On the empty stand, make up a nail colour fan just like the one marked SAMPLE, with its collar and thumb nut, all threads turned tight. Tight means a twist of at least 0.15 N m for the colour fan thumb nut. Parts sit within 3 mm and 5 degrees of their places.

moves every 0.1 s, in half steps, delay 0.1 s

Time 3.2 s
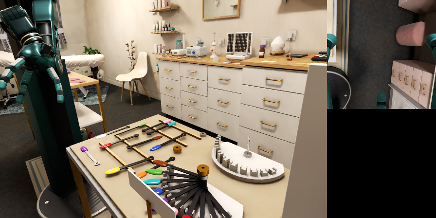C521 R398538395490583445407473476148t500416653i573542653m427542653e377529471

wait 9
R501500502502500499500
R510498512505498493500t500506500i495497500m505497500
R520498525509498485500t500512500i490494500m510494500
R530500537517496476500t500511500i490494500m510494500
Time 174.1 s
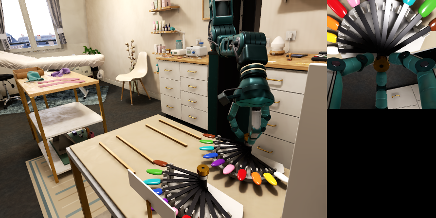C521 R553571375500600500515500599029t500477652i520511653m480512653e555511459

R500500500500504500500t500505500m505497500
R500500500500512500500t500500499i495497500m505497500
R500502500500544500500t500504498i496498498m504497498
R501502501501578499500t500508497i492495496m509495495
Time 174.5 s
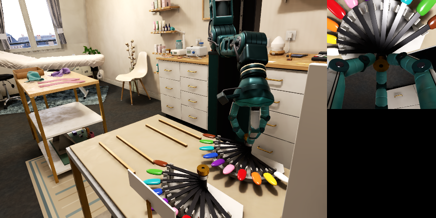C521 R553571375500600500520500598022t500480653i516509653m484510654e555511459

R501500499500600500500t500512495i488493493m513492492
R501500499501610501500t500512495
R500500497501612501500
R499500499500612500500
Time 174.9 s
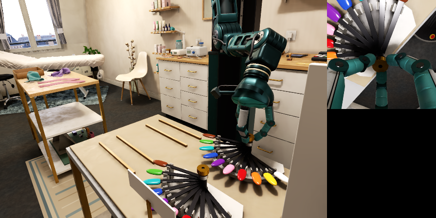C521 R553571375501600500579499562020t500481652i515509652m485509653e558509452

R499500499500612500500
R499500499500612500500
R499500499501612499500
R499500499501612499500
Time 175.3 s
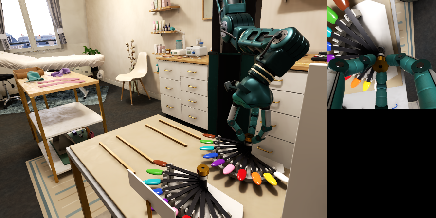C521 R553571375500600499596500472019t500481652i515509652m484509653e561499433

R497500500501614499500
R497500500501614499500
R497500500501612499500
R497498503500612497500
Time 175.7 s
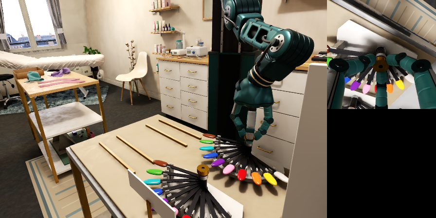C521 R553571375499600499551500414019t500481652i515509652m485509653e558491422

R497500503500614497500
R497500503500614497500
R497500503499614496500
R498500504497614497500
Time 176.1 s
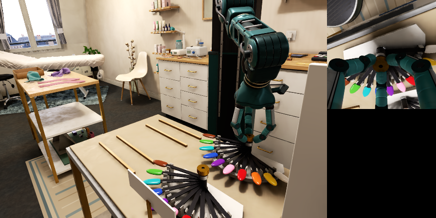C521 R553571375498600500469500405020t500481652i515509652m485509653e551488419

R498500504499614499500
R500500503499614496500t500510496i487493493
R500500503497614497500
R500500503497614497500
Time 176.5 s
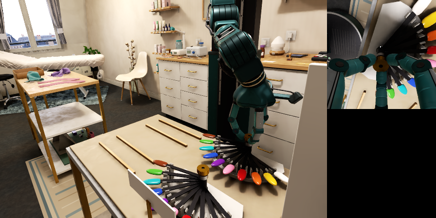C521 R553571375499600501408499461020t500481652i515509652m485509652e547498431

R500500503497614497500
R500500503497614500500
R503500503497614500500
R501500501497614500500
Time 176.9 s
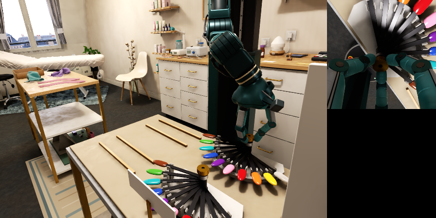C521 R553571375499600501410499544019t500481653i515509652m485509652e549507447

R501500501497608500500
R501500501497602500500
R503500500494580500500
R501498499494542500500
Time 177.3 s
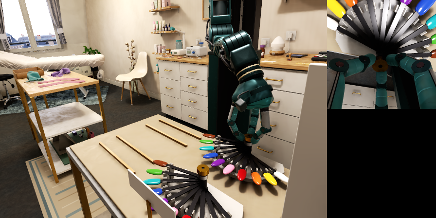C521 R553571375500600501478499598019t500481653i515509652m485509652e553511458

R501498499497512500500
hold
hold
hold
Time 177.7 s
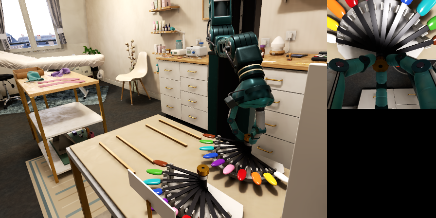C521 R553571375500600500489500599019t500481653i515509652m485509652e554511459

R501500499500498500500t500508497i491494495m510494495
R501500499500496500500t500503499i496498498m504498498
R501498499500494500500t500499500i501500500m499500500
R501500499500488500500t500499500
R500500500500456500500t500498500i501501500m499501500
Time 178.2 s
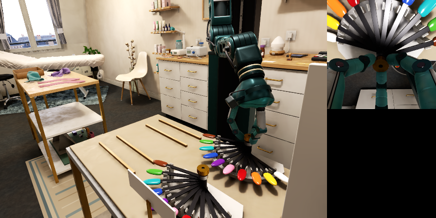C521 R553571375500600500486500599022t500480653i516509652m484509653e553511459

R499500501500422500500t500498500i501501500m498501500
R500500500500400500500t500497500i502501500m497502500
R499500499500392500500
R497500497500388500500t500499500m498501500
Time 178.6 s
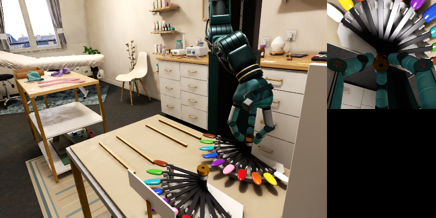C521 R553571376500600500439500579026t500477653i518510653m482510653e551510455

R499500499500388500500
R499500499501388499500i501500500
R499500499503388500500
R500498500501388501500
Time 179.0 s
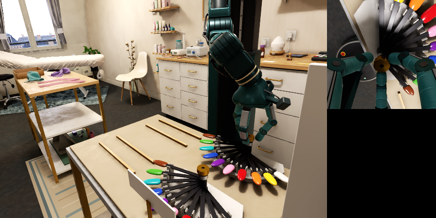C521 R553571375500600499400500495030t500476653i519511653m480511653e547502437

R500498500500388500500
R500500500501388501500
R500500500501388501500
R501498499501388501500
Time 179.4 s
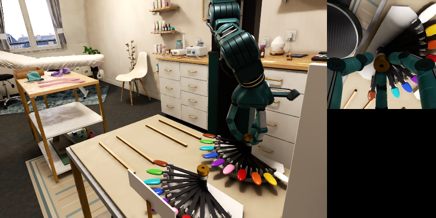C521 R553571375500600499430499429030t500476653i520511653m480511653e548494426

R501498499501388501500
R500500500501388501500
R500500500499386501500
R500500500499386501500
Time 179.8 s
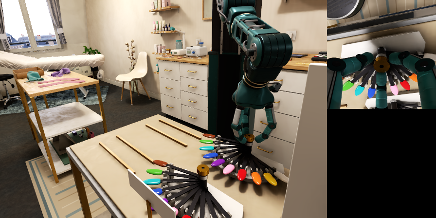C521 R553571375501600500508500400030t500476653i520511653m480511653e554487418

R501500501500388503500
R500500500499388501500
R500500500499388501500
R500500500499388501500
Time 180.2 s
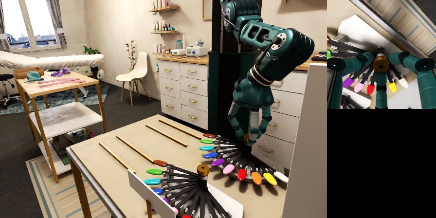C521 R553571375501600500580499441030t500476653i520511653m480511653e560496428

R500502500499388501500
R499502501497388500500
R501500501497388500500
R501500501497388500500
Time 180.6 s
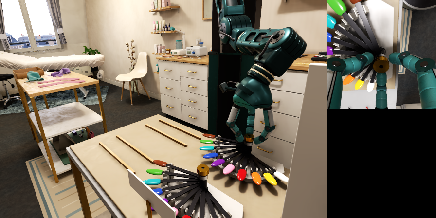C521 R553571375501600501598499521030t500476653i520511653m480511653e560505443

R500500500497388500500
R499500499499392499500
R499500499499400499500
R499500499496420498500
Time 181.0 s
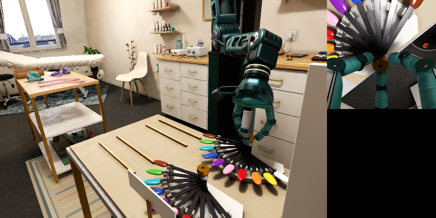C521 R553571375500600501549499587030t500476653i520511653m480511653e557511456

R500500500496458498500
hold
R500500500
hold
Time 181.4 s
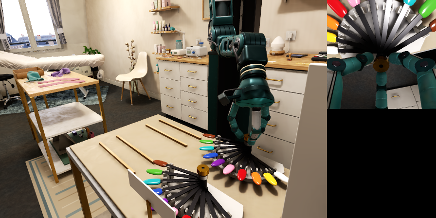C521 R553571375500600499514501599030t500476653i520511653m480511653e555512459

Rt500506500i495497500m504498500
R500500500500504500500m505497500
R500500500501506501500t500507500i495497500
R500500500501506501500t500502499m501500499
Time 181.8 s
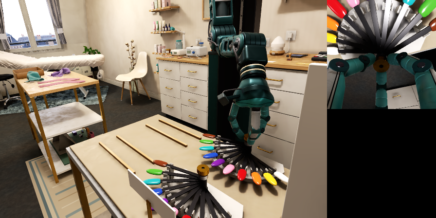C521 R553571375500600500517500599022t500481654i517510653m483510653e555511459

R500500500501520499500t500505497i494497497m506497497
R500502503501554499500t500509495i490494494m511494494
R501500501500586500500t500510495i488493493m512493494
R501500501500602500500t500509496i491495495m510494495
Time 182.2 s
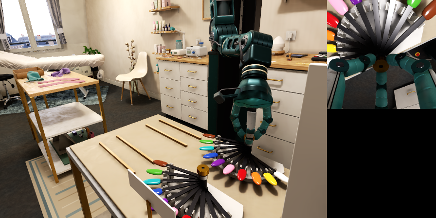C521 R553571375501600500544499590020t500481653i515509652m484510652e556511457

R500500500500610500500t500510496i490494495m511494495
R500500500501612501500t500511496i489494494m512493494
R500500500501612501500i488493494
R500500500500612500500m513492494
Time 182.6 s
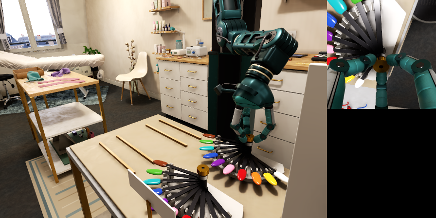C521 R553572375500600500596500529020t500482653i515509652m484509652e559507447

R500500500500612500500
R500500500501612499500t500511495
R500500500501612499500
R500500500501612499500
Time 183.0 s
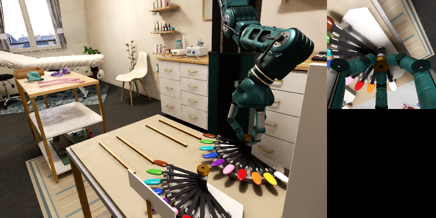C521 R553572375500600499578499438020t500482653i515509652m484509652e560496428

R499500501501612499500
R499500501501612499500
R499500501501612499500
R499500501500612500500
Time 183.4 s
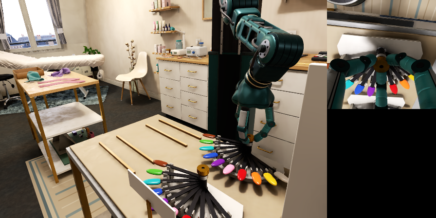C521 R553572375500600499515499401020t500482653i515509652m484509653e556488419

R499500501500612500500
R499500501499612499500
R499500501499612499500
R499500501499612499500
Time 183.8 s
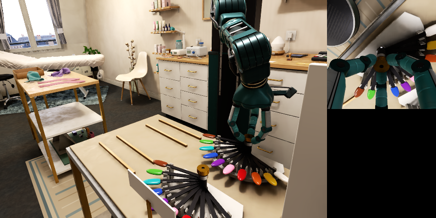C521 R553572375499600500428500431020t500482653i515509653m484509653e548494425

R499500501499614499500
R499500501499614499500
R499500501497612500500
R499500501499612501500
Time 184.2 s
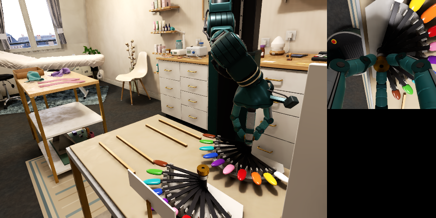C521 R553572375500600501400500499020t500482653i515509653m484509652e547502436

R500500503499614501500
R500500503499614501500
R500500503497612503500
R500500503497604503500
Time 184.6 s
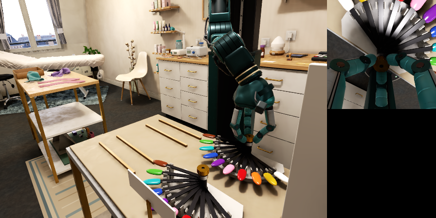C521 R553572375501600502433499575020t500482653i515509653m484509652e550509451

R500500503497596503500
R500500500496570501500
R500500500496532501500
hold
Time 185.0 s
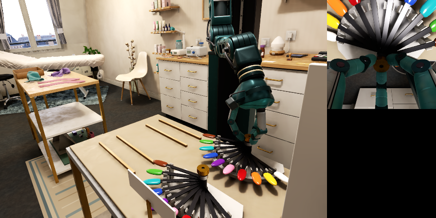C521 R553572375501600500488500599020t500482653i515509653m484509652e553511458

hold
R500500500500496503500t500507497i491495495m508495496
R500500500500494503500t500502499i497498499m503498499
R500500500499494501500t500499500i501500500m499500500
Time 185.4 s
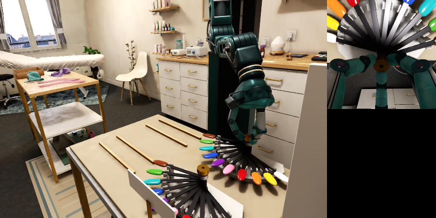C521 R553572375500600500486500599020t500481653i516509653m484509653e553511458

R499500501500488500500t500499500i501501500m499501500
R499500501500456500500t500498500i502501500m498501500
R500500500500422500500t500498500i502501500m498501500
R499500499500402500500t500497500i503502500m497502500
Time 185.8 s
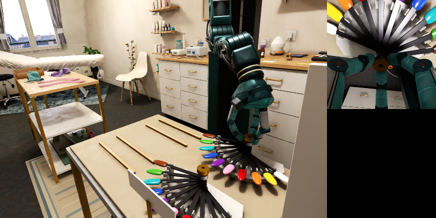C521 R553572376500600500463500593025t500478653i518510653m482510653e553511458

R497498497500392500500
R497498497500388500500
R500500497500388500500
R500500497500388500500t500501500
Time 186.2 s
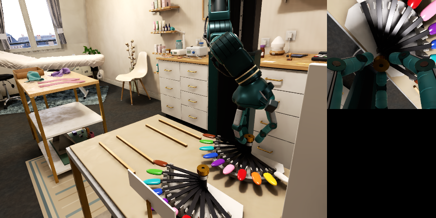C521 R553572375499600500407499537030t500476653i520512653m480512653e549508448

R499498499501388499500
R499498499501388499500
R499500499500388500500
R500500500501386501500
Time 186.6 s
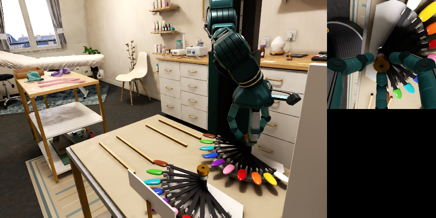C521 R553572375500600499411500454030t500477653i520512653m480512653e547499433

R500498500501388501500
R501498499501388501500
R503498500501388501500
R503498500500388500500
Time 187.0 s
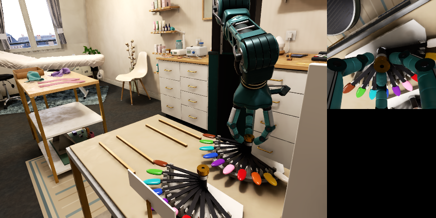C521 R553572375500600500476500403030t500477653i520512653m480512653e550488419

R500500500499388501500
R500500500499388501500
R500500500499386501500
R500500500499386501500
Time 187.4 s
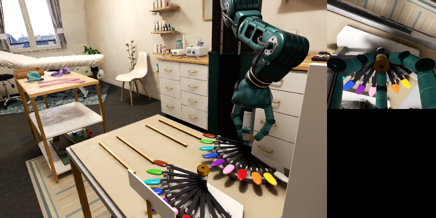C521 R553571375501600500557499418030t500477653i520512653m480512653e558490421

R500500500499388501500
R501500501499388501500
R501502501499388501500
R500502500499388501500
